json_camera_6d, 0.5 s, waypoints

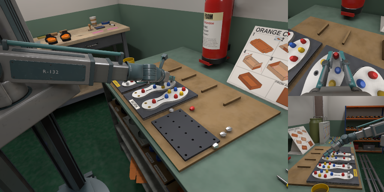R 141 -96 971, 54 1 84, 82 22 -53, 17. Base. Camera 525, -12 -83 -54
{"arm": {"position": [0.141, -0.096, 0.971], "rotation": [0.191, -0.975, -0.109, 0.820, 0.220, -0.528], "gripper": 0.017}, "base": [0.000, 0.000, 0.000]}

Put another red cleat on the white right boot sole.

{"arm": {"position": [0.140, -0.091, 0.974], "rotation": [0.190, -0.976, -0.106, 0.822, 0.217, -0.527], "gripper": 0.000}, "base": [0.000, 0.000, 0.000]}
